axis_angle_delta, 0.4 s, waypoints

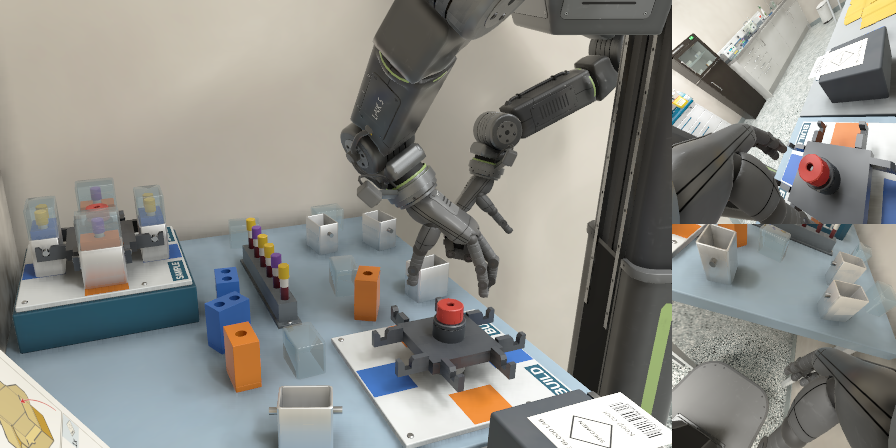R 118 -128 838, -39 22 -90, 92 1 -39, 81, tips 13 -10 103, 18 89 104, 3 90 105, -11 90 102, -24 88 86. L 248 248 934, 0 -1 -100, 96 -26 0, 76, tips 13 5 104, 20 -83 106, 5 -83 105, -8 -34 55, -18 -33 49. Base. Camera 383 956 1287, 1 -93 -36, -100 -1 0

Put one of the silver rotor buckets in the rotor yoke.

right position: 0.1 0.0 0.0; thumb: 0.0 0.0 0.0
left position: 0.1 -5.8 -0.3; rotation: 0.01 0.01 1.00 31.0; gripper: 7.6; thumb: 0.0 0.0 0.0; index: 0.1 -0.1 -0.1; middle: 0.0 0.0 0.0; ring: 0.0 0.1 0.1; little: 0.0 0.0 0.0
base: 0.0 0.0 0.0
